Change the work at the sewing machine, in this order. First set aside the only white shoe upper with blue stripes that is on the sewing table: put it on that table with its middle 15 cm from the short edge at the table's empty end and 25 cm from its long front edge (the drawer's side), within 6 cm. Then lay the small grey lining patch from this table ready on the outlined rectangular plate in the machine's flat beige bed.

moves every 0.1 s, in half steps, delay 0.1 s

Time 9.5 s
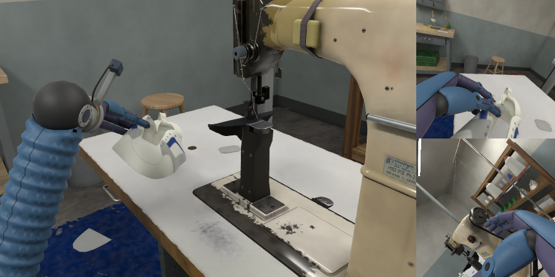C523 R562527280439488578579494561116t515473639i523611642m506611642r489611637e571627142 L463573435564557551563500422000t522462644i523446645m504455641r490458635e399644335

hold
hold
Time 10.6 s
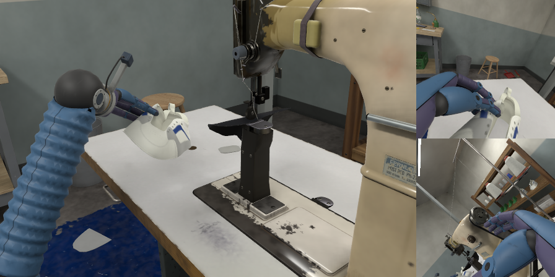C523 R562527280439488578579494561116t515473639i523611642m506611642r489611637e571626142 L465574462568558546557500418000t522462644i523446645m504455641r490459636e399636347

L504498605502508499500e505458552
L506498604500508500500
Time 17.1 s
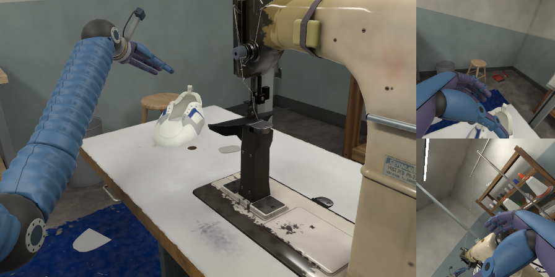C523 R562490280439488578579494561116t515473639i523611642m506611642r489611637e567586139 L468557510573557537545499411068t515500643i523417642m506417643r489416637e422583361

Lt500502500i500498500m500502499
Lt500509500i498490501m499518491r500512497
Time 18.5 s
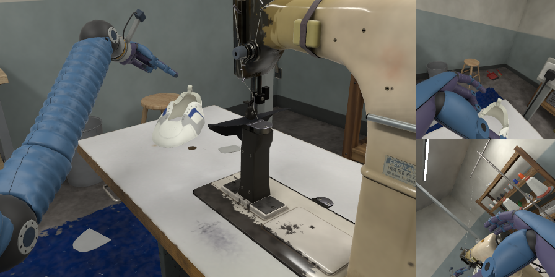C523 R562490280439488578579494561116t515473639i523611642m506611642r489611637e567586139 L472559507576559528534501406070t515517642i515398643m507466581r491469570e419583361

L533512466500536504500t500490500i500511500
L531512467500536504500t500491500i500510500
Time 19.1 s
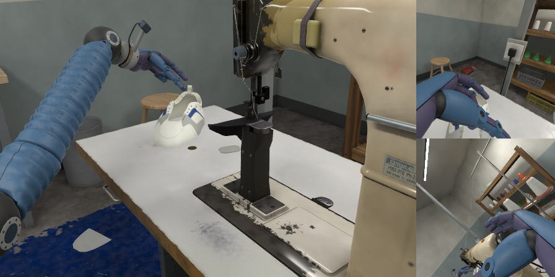C523 R562490280439488578579494561116t515473639i523611642m506611642r489611637e567586139 L483565495577564499496503400046t515503643i515419642m507466581r491469570e412581363

L536526467501536506500t500494501i500505500
L536530467500536504500t500495501
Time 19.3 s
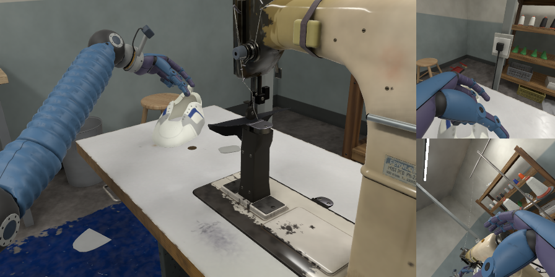C523 R562490280439488578579494561116t515473639i523611642m506611642r489611637e567586139 L487569492574566489483503402040t515499643i515423642m506466581r491469570e411580364

L536534467500536504500t500495501
L538542466501536506500t499496500
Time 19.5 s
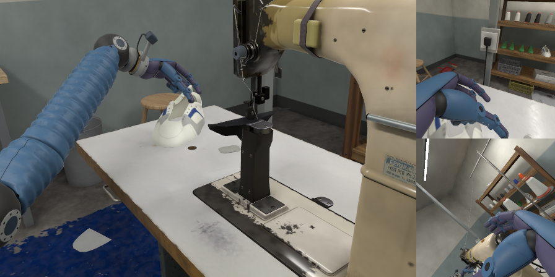C523 R562490280439488578579494561116t515473639i523611642m506611642r489611637e567586139 L490573488571567479470502405036t516497643i515426642m506465581r491469570e411578365

L538550466501536506500t499496500
L532554469500530504500t499500500i500502500
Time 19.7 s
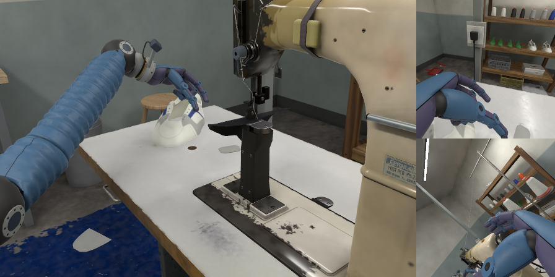C523 R562490280439488578579494561116t515473639i523611642m506611642r489611637e567586139 L494578484566569471458502409034t516495644i515426642m506465581r491469570e413577367

L525548476500522504500t499497501i500505499m500501498r500499498
L513530486501514502500i499500500m500501500r501500500
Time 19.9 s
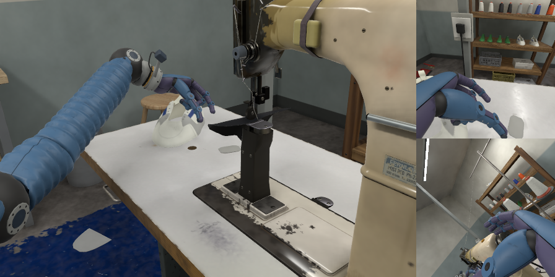C523 R562490280439488578579494561116t515473639i523611642m506611642r489611637e567586139 L497584481561570464449501414034t515495644i515427642m506465581r491469570e414576367

L506510493i500501500m500501499
L500498496t500497500i500502500m500500497r500500498
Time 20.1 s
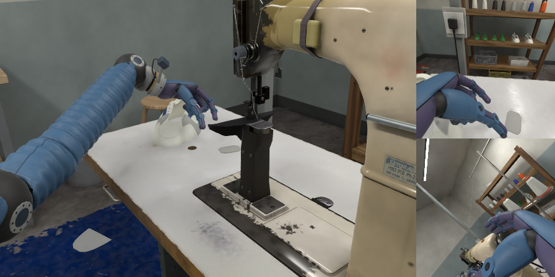C523 R562490280439488578579494561116t515473639i523611642m506611642r489611637e567586139 L498587480560571462445501416031t515493644i515428642m506465580r492469570e415576368

Lm500500496r499500496
Lt500499499i500497500m500501501r499500501
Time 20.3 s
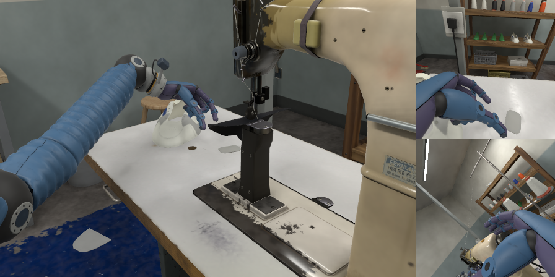C523 R562490280439488578579494561116t515473639i523611642m506611642r489611637e567586139 L498587480560571462445501416029t515491644i515430642m506465579r492468568e416576367

L504498494m500501502r500500503
L523508482501500502500t499500500
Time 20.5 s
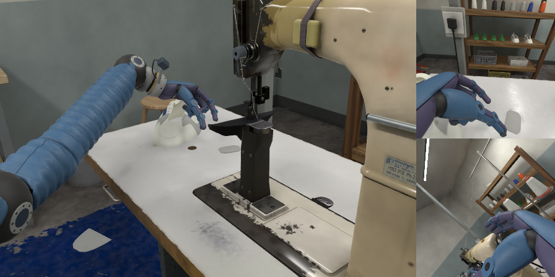C523 R562490280439488578579494561116t515473639i523611642m506611642r489611637e567586139 L498587480560571462445501416030t516491644i515428642m506465579r491469569e416576367

L542522467499500503500
L556538458
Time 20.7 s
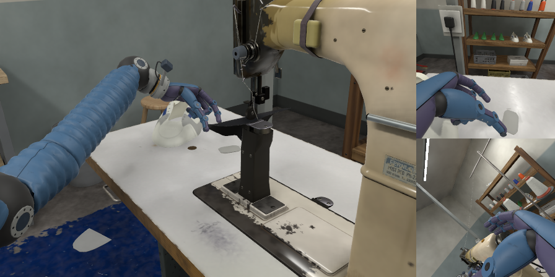C523 R562490280439488578579494561116t515473639i523611642m506611642r489611637e567586139 L502589477559571462445500417031t516491644i515426642m506465579r491468570e416577367

L554544459
L536540472
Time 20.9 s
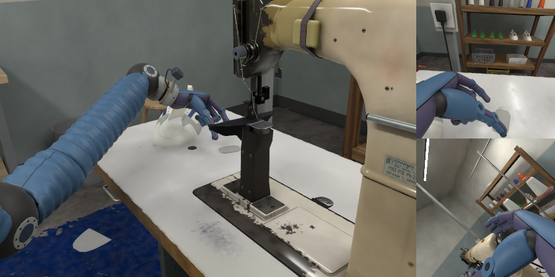C523 R562490280439488578579494561116t515473639i523611642m506611642r489611637e567586139 L508594473559571461445500416031t516492644i515426642m506465579r491468570e418580364

L515532485
L504526494
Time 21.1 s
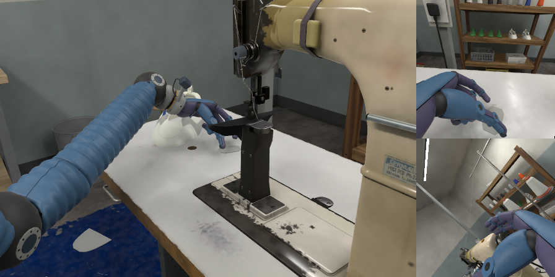C523 R562490280439488578579494561116t515473639i523611642m506611642r489611637e567586139 L511599471559571461445500416031t516492644i515426642m506465579r491468570e420582361

L501518497
L499506498
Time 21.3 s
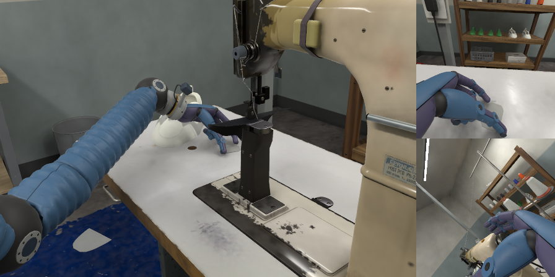C523 R562490280439488578579494561116t515473639i523611642m506611642r489611637e567586139 L511602471559571461445500416031t516492644i515426642m506465579r491468570e421583360

hold
hold
Lt499498500i499501500
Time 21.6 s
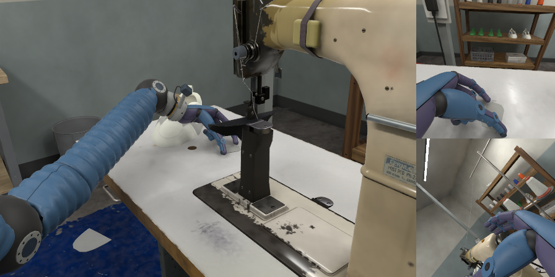C523 R562490280439488578579494561116t515473639i523611642m506611642r489611637e567586139 L511602471559571461445500416031t516492644i516427642m506465579r491468570e421583360

Lt500494501i500505499m501501499r500500498
L500502496t499489501i500510498m501500496r500500496
hold
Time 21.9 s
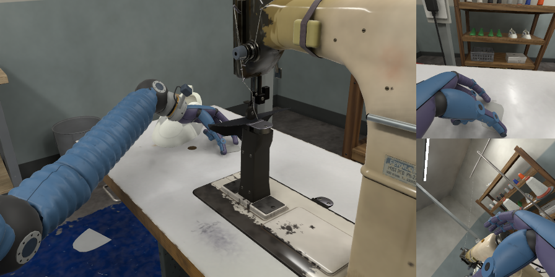C523 R562490280439488578579494561116t515473639i523611642m506611642r489611637e567586139 L511602471559571462445500416030t516491644i516427641m506465579r491468570e421583360

L500502496t498495500i499502500m500500496r500500496
Lt498500500i499496502m500500496r500499496
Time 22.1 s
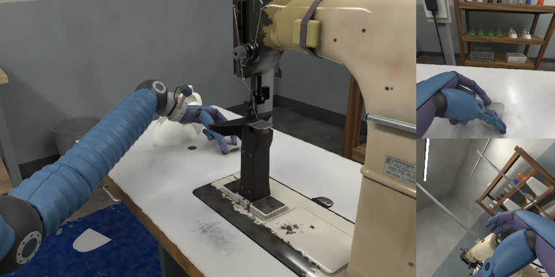C523 R562490280439488578579494561116t515473639i523611642m506611642r489611637e567586139 L511602471559571461445500416022t517487645i516435640m507464577r491468567e421583360

Lm500501497r500499498
Lt498500500m500501500r500500502
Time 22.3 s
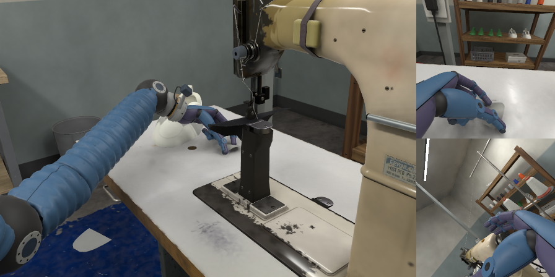C523 R562490280439488578579494561116t515473639i523611642m506611642r489611637e567586139 L511602471559571461445500416022t517487644i516435640m506464575r491468564e421583360

Lm500501502r500500504
Lm500501503
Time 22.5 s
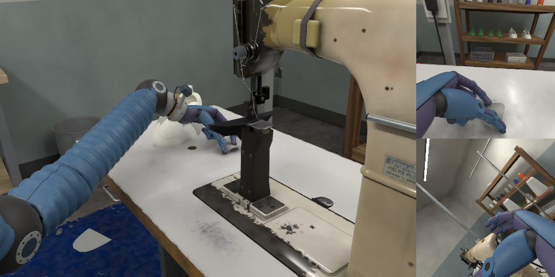C523 R562490280439488578579494561116t515473639i523611642m506611642r489611637e567586139 L511602471559571461445500416022t517487645i516435640m506465575r491468564e421583360

hold
Lt498494501i500501501r500501501
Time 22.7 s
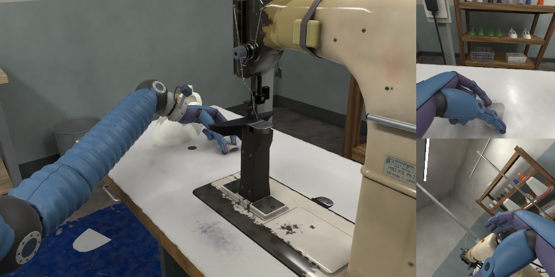C523 R562490280439488578579494561116t515473639i523611642m506611642r489611637e567586139 L511602471559571461445500416022t517487644i516435640m506465576r491468567e421583360

Lt499480501i501513497m500501500r500500499
Lt500465499i503525490m500500497r500499497
Lt500456496i503531485m501500496r500499496
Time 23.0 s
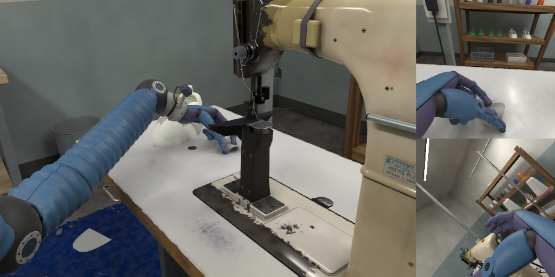C523 R562490280439488578579494561116t515473639i523611642m506611642r489611637e567586139 L511602471559571461445500416017t518484645i516439640m506465576r491468568e421583360

Lt499460493i502525488m501500496r500499497
Lt498465492i501525488m500500496r500499497
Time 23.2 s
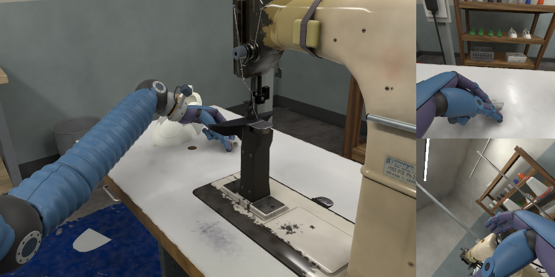C523 R562490280439488578579494561116t515473639i523611642m506611642r489611637e567586139 L511602471559571461445500416000t520468646i518449637m506464574r491467565e421583360

Lt498466492i501525488m500500496r500499497
Lt499464491i502528486m500500496r500499497
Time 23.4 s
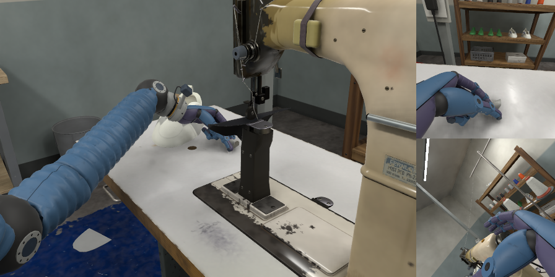C523 R562490280439488578579494561116t515473639i523611642m506611642r489611637e567586139 L511602471559571461445500416000t520466645i518449637m507464572r491466563e421583360

Lm500500496r500499497
Lt499464491i504530484m500499496r500499497
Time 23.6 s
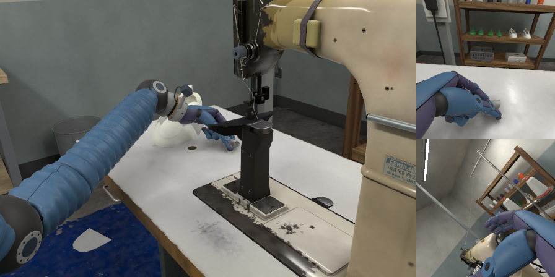C523 R562490280439488578579494561116t515473639i523611642m506611642r489611637e567586139 L511602471559571461445500416000t520465645i517449638m507464570r491466561e421583360

Lt499464491i504532483
Lt499463491
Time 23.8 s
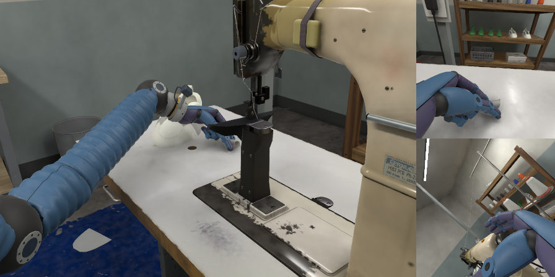C523 R562490280439488578579494561116t515473639i523611642m506611642r489611637e567586139 L511602471559571461445500416000t520464644i516448639m506463568r491465559e421583360

Li505533483
L498500496
Li505533482
Lt499463490
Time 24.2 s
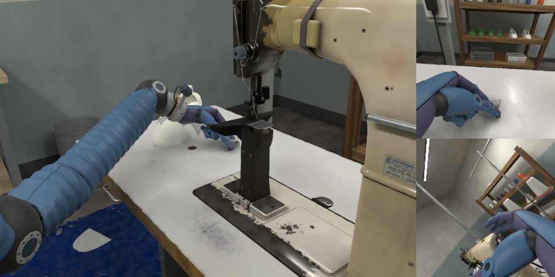C523 R562490280439488578579494561116t515473639i523611642m506611642r489611637e567586139 L511602471559571461445500416000t520463645i516448640m506463567r491465558e421583360

hold
hold
Li505534481
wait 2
L500488496
L498472494
L485450491t499466492i505532483m500500499r500499499
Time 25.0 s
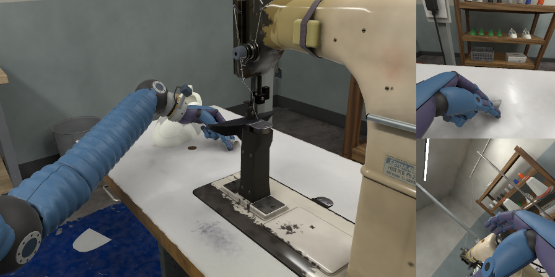C523 R562490280439488578579494561116t515473639i523611642m506611642r489611637e567586139 L511602471559571461445500416000t520463645i516448640m506463567r491465558e421583360

L473436488t498475495i504525488m500500498
L463442481t497484497i503519493m500500497r499499498
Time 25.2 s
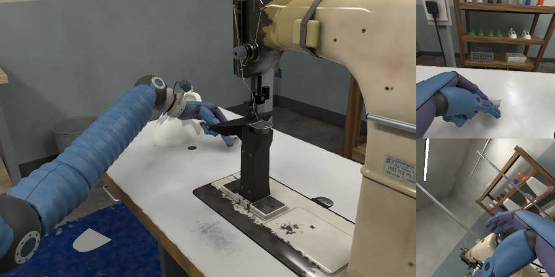C523 R562490280439488578579494561116t515473639i523611642m506611642r489611637e567586139 L510598470559571461445500416000t520463645i515448640m506463567r491464558e419583360

L462460477t497487498i503517494m500500498r500500499
L474480485t497484497i503519492
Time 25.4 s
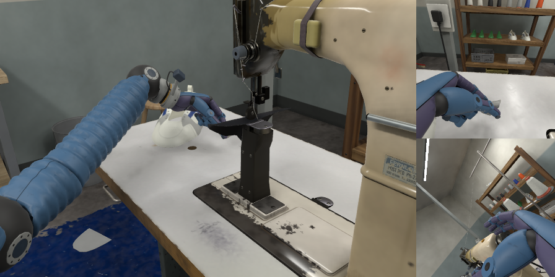C523 R562489280439488578579494561116t515473639i523611642m506611642r489611637e567586139 L506592469559571462445500416000t519463644i514448641m506463566r491464557e416584360

Lt497484497i502519492r500500501
L499496498t498485498m501500500
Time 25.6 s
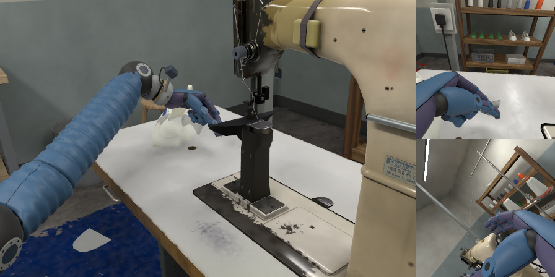C523 R562489280439488578579494561116t515473639i523611642m506611642r489611637e567586139 L503590467559571462445500416000t518464644i514448642m506463565r491464556e413585359

Lt498484498
hold
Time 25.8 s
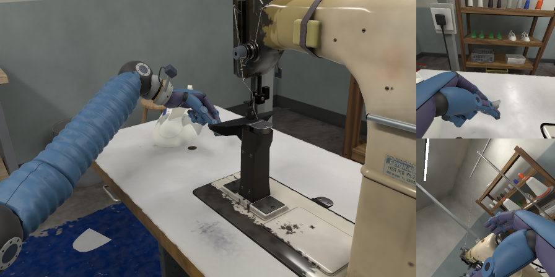C523 R562490280439488578579494561116t515473639i523611642m506611642r489611637e567586139 L503590467559571461445500416000t518464644i514448642m507463565r491464557e413585359

hold
L478498483498500496500e494514485
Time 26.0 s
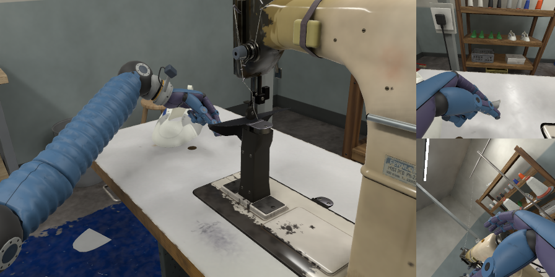C523 R562490280439488578579494561116t515473639i523611642m506611642r489611637e567586139 L503590467559571461445500416000t518464644i514448642m507463565r491464557e413585359

L453500468496498495500
L430504449494494492500t498482497i504520491
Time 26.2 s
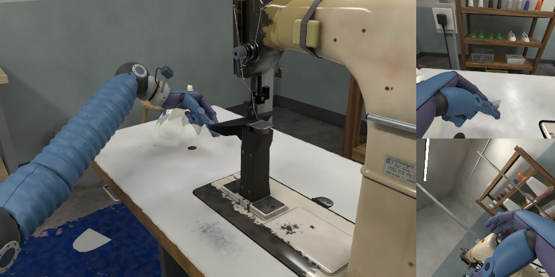C523 R562490280439488578579494561116t515473639i523611642m506611642r489611637e567586139 L500590465560570461445500416000t518464644i514448642m507463565r491464557e412586358

L419504439495494489500t499478496i505524489
L417508429494492487500t499473495i505527487
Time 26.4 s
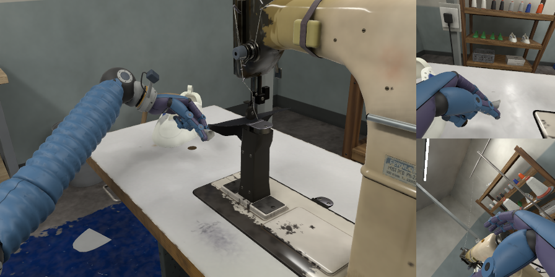C523 R562490280439488578579494561116t515473639i523611642m506611642r489611637e567586139 L493591460563567461448500415000t518464644i514448642m507463565r491464557e407590353

L424506420493492490500t500469493i506530484
L443506407493490490500t500465491i506533481e462558406
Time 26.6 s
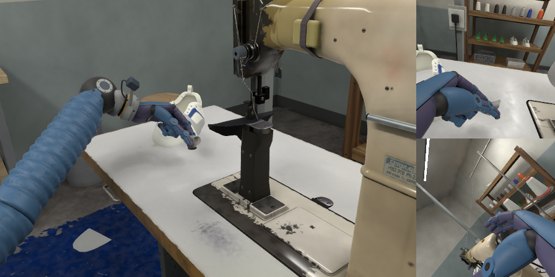C523 R562489280439488578579494561116t515473639i523611642m506611642r489611637e567586139 L484592452567564462450501413000t518463645i514448641m507463565r491464557e401596345

L463504398493490490500t501461489i507536478e475558397
L488504392494488492500e489554394
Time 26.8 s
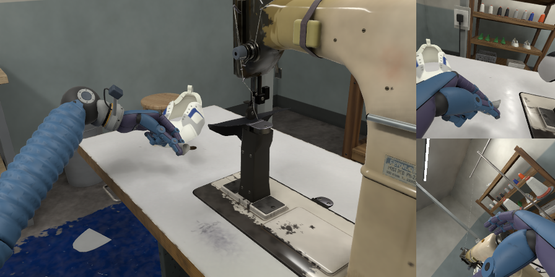C523 R562490280439488578579494561116t515473639i523611642m506611642r489611637e567586139 L479592443571561464454501411000t519463644i515448641m507463565r491464557e396602335

L510502391496488495500i506537479e499548396
L533500394498488496500e512542401
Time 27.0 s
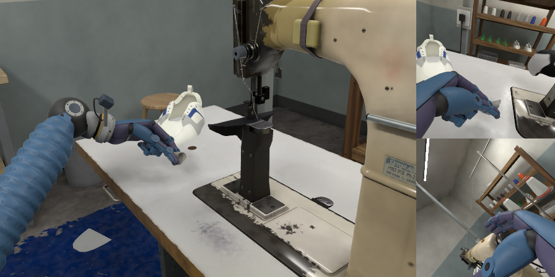C523 R562489280439488578579494561116t515473639i523611642m506611642r489611637e567586139 L479593432574558466458500409000t519463644i515448641m507462565r491464557e394608324

L548498399499490498500t501460490e521536408
L556496402499490498500t500464491i506535481m500501500e530532413
